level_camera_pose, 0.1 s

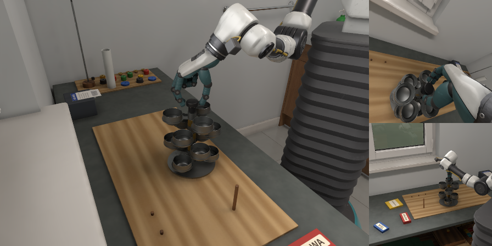R 20 313 628, 0 100 0, -100 0 5, 38, tips 15 20 124, 24 73 125, 6 73 125, -10 41 62, -22 39 58. Base. Camera 1320, 0 52 85, 100 0 0
R505578407500600500400500505038t500500500i500500500m500500500r500500500l500500500 B500500500

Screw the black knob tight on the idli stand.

R505578407500600500408500461038t499500500i500499500r500500502l501500501
